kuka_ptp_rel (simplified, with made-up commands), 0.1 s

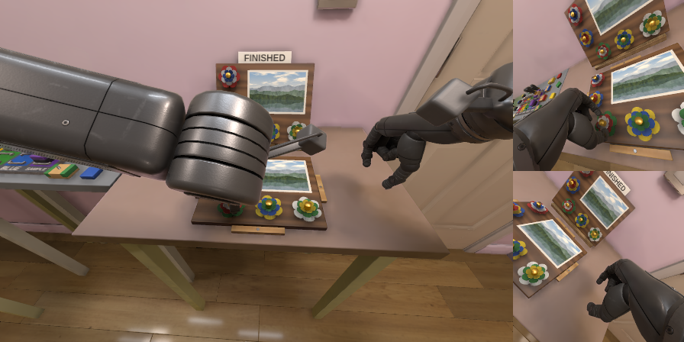R joints 129 59 -79 121 -94 85 -130, 492 -201 938, 0 0 -100, 97 24 0, 25, tips 15 19 124, 15 75 126, 6 43 74, -10 40 66, -21 39 60. L joints 145 23 -101 123 88 -96 120, 457 69 890, 3 2 -100, -90 -43 -3, 16, tips 15 -25 124, 15 -68 125, 6 -43 74, -10 -40 65, -21 -39 59. Torso joints 104. Base. Head 3 26. Camera 239 3 1170, 73 5 -68, 5 -100 -2

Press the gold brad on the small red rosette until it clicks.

R: GRIP(25.2)
L: PTP_REL {A1 -0.07, A2 0.05, A3 -0.06, A4 -0.26, A5 -0.14, A6 0.05, A7 -0.29}
L: GRIP(14.1)
L: SET_middle({middle_x 0.0, middle_y 0.1, middle_z -1.2})
L: SET_ring({ring_x 0.0, ring_y 0.3, ring_z -1.0})
L: SET_little({little_x -0.3, little_y 0.0, little_z -1.0})
